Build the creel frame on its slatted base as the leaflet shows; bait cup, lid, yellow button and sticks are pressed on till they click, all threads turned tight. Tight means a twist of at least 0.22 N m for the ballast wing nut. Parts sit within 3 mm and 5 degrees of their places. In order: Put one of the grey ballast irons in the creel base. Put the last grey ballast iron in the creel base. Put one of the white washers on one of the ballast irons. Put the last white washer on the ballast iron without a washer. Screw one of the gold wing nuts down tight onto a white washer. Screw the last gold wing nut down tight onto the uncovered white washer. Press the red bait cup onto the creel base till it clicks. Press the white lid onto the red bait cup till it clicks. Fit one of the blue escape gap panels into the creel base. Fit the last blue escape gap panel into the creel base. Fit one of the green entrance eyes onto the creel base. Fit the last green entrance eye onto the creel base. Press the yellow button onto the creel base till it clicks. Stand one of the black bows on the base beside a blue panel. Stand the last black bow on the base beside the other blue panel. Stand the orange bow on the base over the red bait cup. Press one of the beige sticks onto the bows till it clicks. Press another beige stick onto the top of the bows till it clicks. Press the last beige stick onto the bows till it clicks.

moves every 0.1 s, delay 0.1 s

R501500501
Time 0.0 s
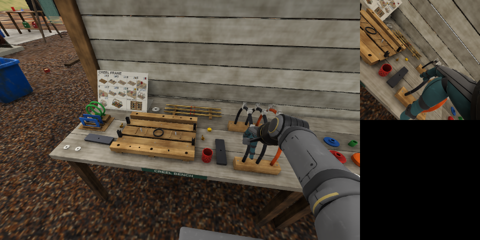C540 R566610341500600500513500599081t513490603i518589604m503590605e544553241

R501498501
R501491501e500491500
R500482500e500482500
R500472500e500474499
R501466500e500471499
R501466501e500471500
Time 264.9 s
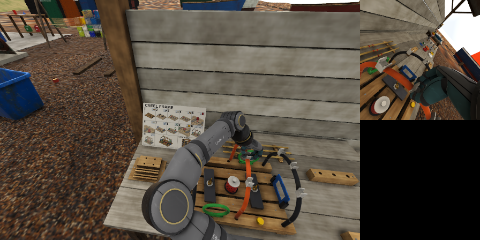C540 R571626341500600500599500487013t514526604i520552605m506551605e496582280

hold
hold
hold
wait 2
R500500500500499500500
R499501500500498500500
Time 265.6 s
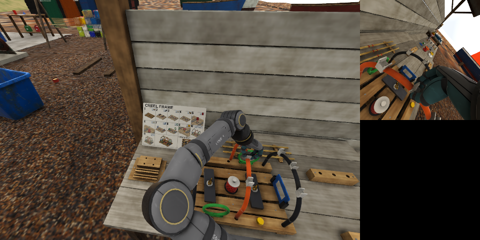C540 R571626341500600500599500487013t514526604i520552605m506551605e496582280

R498501499
R498501499500498500500
R499501499
R500503499t502523491i498489496
R501505500500499500500
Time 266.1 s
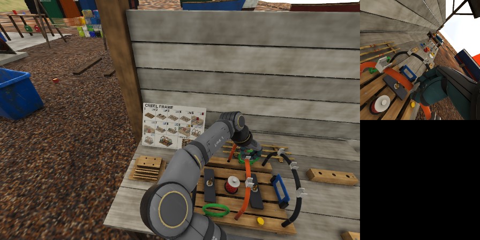C540 R570627341500600500599500489013t514527604i520552605m506551605e495582279

R501507500
R501507500
R501508500
R501507500
R501508500
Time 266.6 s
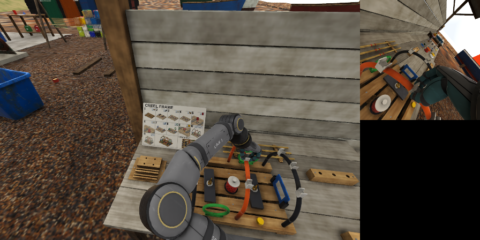C540 R570629341500600500599500490013t514527604i520552605m506552605e495583279

R501507500
R501508500
R501507500
R501508500
R501507500
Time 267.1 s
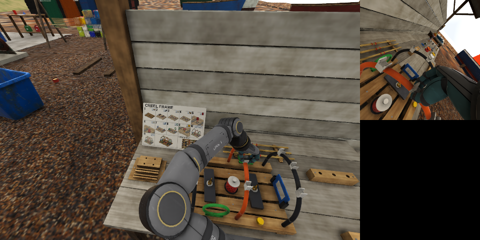C540 R570633340500600500599500490013t514527604i520552605m506552605e494584279

R501507501
R501507501
R501508500
R501508500
R501508500
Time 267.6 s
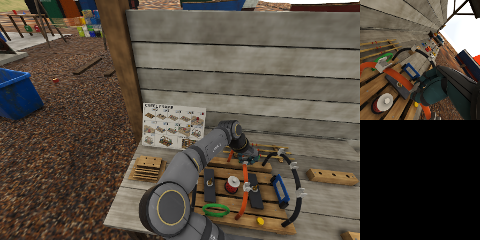C540 R570636341500600500599500490013t514527604i520552605m506552605e494584280

R501507500
R501499500
hold
hold
hold
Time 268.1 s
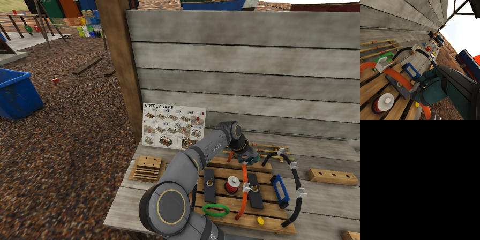C540 R570636341500600500599500490013t514527604i520552605m506552605e494584280

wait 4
R500501499
R500503499
R500505499t501522491m498490496
R501506500
R501506499
R501499499
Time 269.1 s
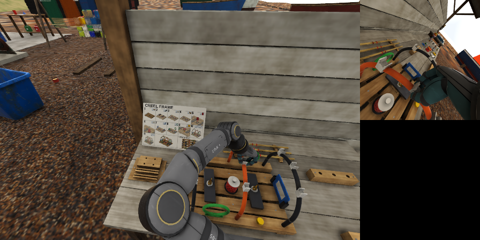C540 R570637341500600501600500490012t514527604i520552605m505552605e494585280

hold
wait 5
R501501499
R501502499
R501504499
R501507499
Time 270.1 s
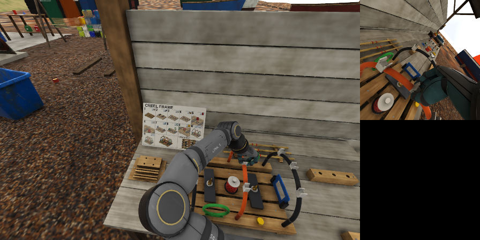C540 R570636341500600501599500490013t514527604i520552605m505552605e494584279

R501508499
hold
R501499499t500522491
R500498498
hold
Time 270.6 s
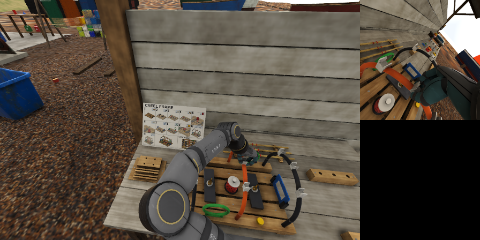C540 R570637341500600501599500490012t514527604i520552605m505552605e494584280

hold
R501500499
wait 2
R501501499
R501502499
R501505499t500521492i498488496
R501507499
hold
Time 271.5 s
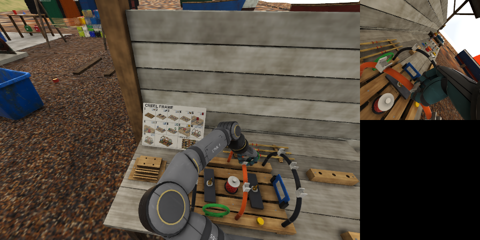C540 R570637341500600501600500490013t513527604i520552605m505552605e494584280

R501506498499501501500
R501499499500500500500
R501499498
R501499498500500500500
hold
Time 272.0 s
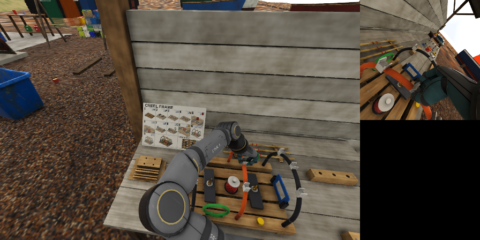C540 R570636341501600501599499490013t513527604i520552605m505552605e494584280

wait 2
R500501499499501501500
R501502501498501501500
R502503502
R502504503497500501500
R502504503
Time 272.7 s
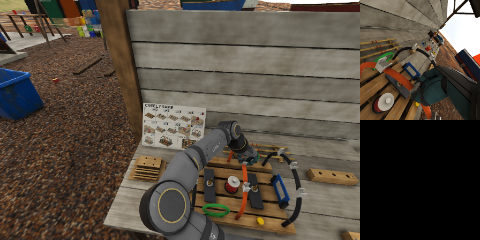C540 R570637341500600499599500489013t513527604i520552605m505552605e495584281

hold
hold
R501502500t499521492m500490496
hold
hold
R501499500
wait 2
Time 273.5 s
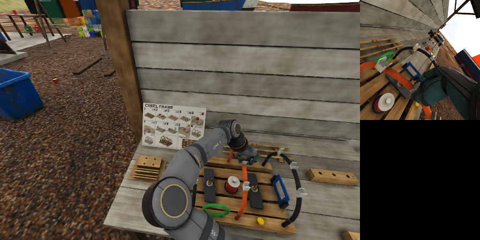C540 R570637342499600498599500489013t513527604i520552605m505552606e495584282

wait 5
R501501500t500517494i498490497m500492497
R501503499t500507498i499496499m500497499
Rt500499500i500501500m500501500
Rt500499500m500501500
Rt499498500i500502500m500502500
R501499500t499498500i500502500m500502500
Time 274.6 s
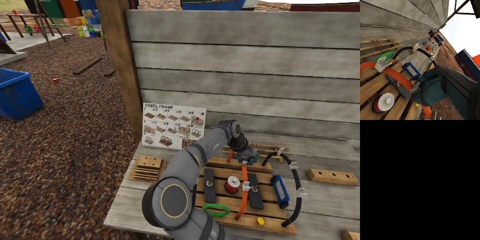C540 R570638342499600498599500489016t513525604i520554605m505553606e495585282

R501487500t499495500i500505500m500506500
R501473501t500495500i500506500
R501463501i500504500m500504499
R501461500
R501471500
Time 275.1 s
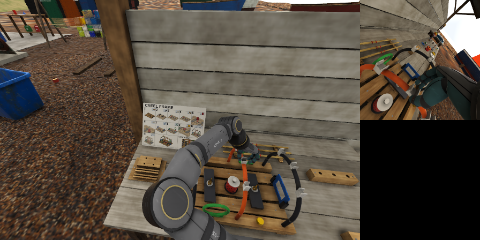C540 R570630342499600498599500489027t512520604i520559605m505559605e496582281

hold
hold
hold
hold
hold
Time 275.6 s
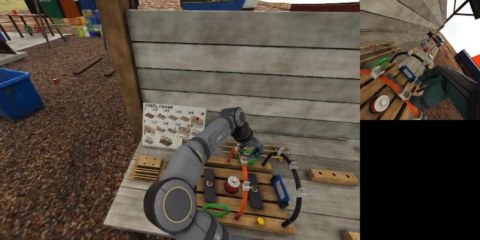C540 R570624342499600498599500489028t512519604i520559605m505559605e497581281

B500498500
B500491500
B500482500
B500472500
B500463500
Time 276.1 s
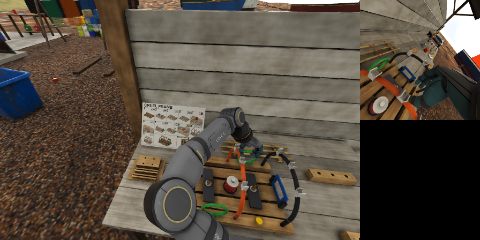C540 R571624342499600498599500489028t512519604i520559605m505559605e499581280

B500455500
B500447500
B500440500
B500435501
B500430501
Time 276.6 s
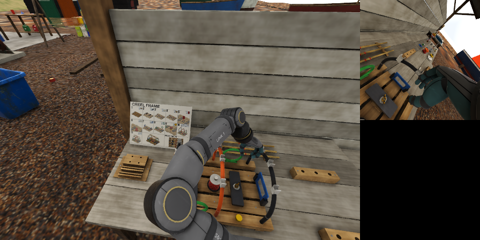C540 R571624342499600498599500489028t512519604i520559605m505559605e501581280

B500427501
B500424500
B500424500
B500424500
B500425500
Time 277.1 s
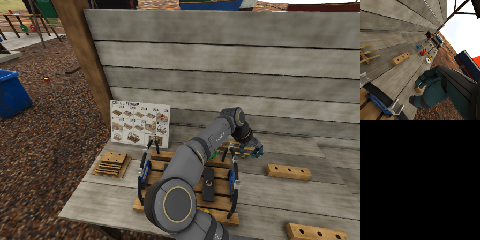C540 R570625342499600498599500489028t512519604i520559605m505559605e501581280

B500428500
B500432500
B500437501
B500443501
B500450500
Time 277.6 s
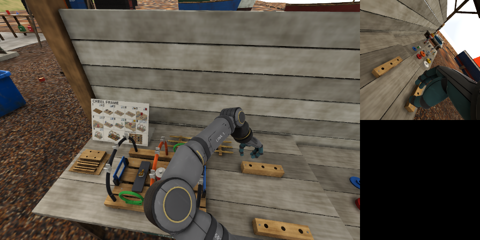C540 R570625342499600498599501489028t512519604i520559605m505559605e499581280

B500458500
B500467500
B500476500
B500485500
B502494500
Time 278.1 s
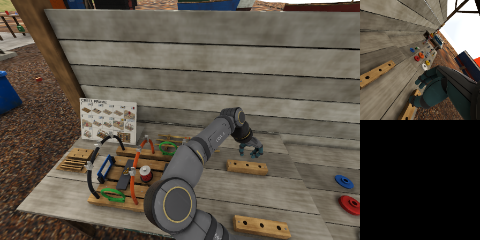C540 R570625342499600498599501489028t512519604i520559605m505559605e497581281

B512499500
B528501500
B543500501
B549500501
B545500501
